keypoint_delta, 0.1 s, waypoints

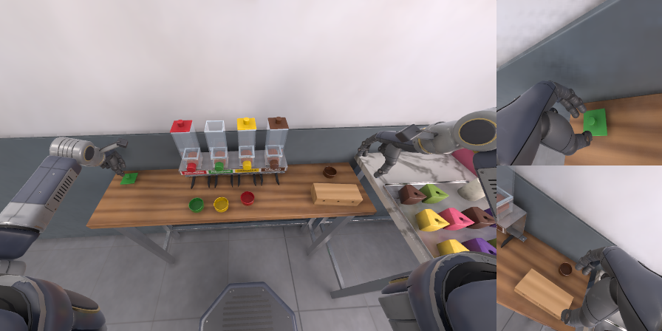R 360 376 337, -8 100 -2, -5 1 100, 67, tips 15 5 124, 24 87 126, 6 87 125, -10 41 66, -22 39 59. L -508 529 436, 1 100 0, 50 0 -87, 29, tips 15 -25 125, 24 -69 125, 6 -69 125, -10 -40 66, -22 -39 60. Base. Camera 1420, 0 76 65, 100 0 0

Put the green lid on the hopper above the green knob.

R500500501500499493500500502t499500500i500500500m500500500r500500499l500500499 L484534515501501497494501503t500500500m500500500r500500500l500500500 B500499500
